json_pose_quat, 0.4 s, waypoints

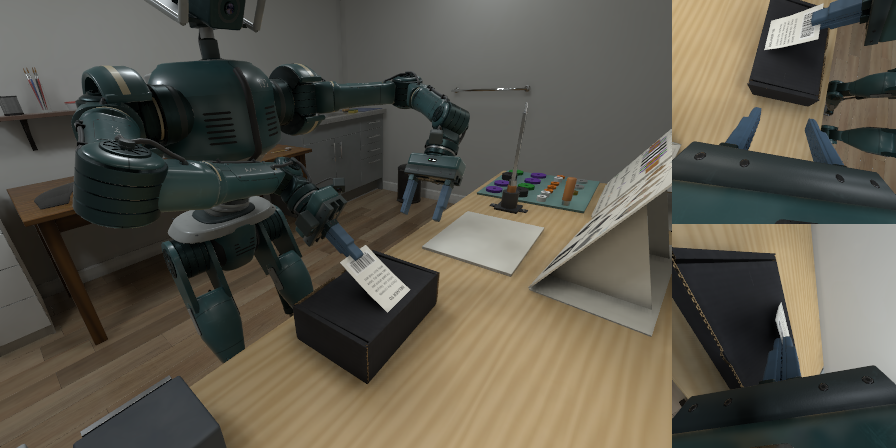R 443 -19 936, 82 4 -57, 57 2 82, 0. L 464 176 959, 3 -56 -83, -100 -4 -1, 62. Base. Camera 773 -396 1224, -64 65 -41, 73 68 -5
{"right": {"position": [0.443, -0.019, 0.936], "rotation": [0.319, 0.614, 0.640, 0.335], "gripper": 0.000}, "left": {"position": [0.464, 0.176, 0.959], "rotation": [0.202, 0.689, -0.661, 0.216], "gripper": 0.062}, "base": [0.000, 0.000, 0.000]}

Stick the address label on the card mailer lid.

{"right": {"position": [0.429, -0.019, 0.904]}, "left": {"position": [0.464, 0.175, 0.959]}}
